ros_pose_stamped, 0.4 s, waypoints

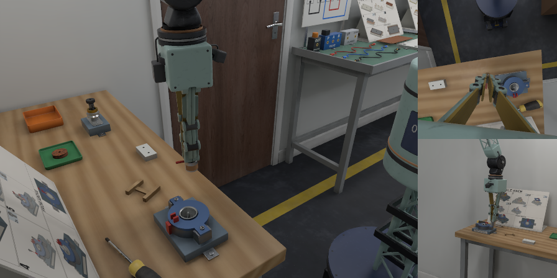R 755 -217 122, -1 0 -100, 28 96 0, 7. Base. Camera 1042 317 487, -47 -74 -49, -84 54 -2
pose: {position: {x: 0.7554, y: -0.2170, z: 0.1220}, orientation: {x: -0.143, y: -0.990, z: 0.002, w: 0.005}}
gripper: {position: 0.0066}
base: {forward: 0.0000, left: 0.0000, turn_left: 0.000}

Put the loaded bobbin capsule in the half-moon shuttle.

pose: {position: {x: 0.8101, y: -0.1368, z: 0.1175}, orientation: {x: -0.022, y: -1.000, z: -0.002, w: 0.003}}
gripper: {position: 0.0000}
base: {forward: -0.0002, left: 0.0000, turn_left: 0.000}
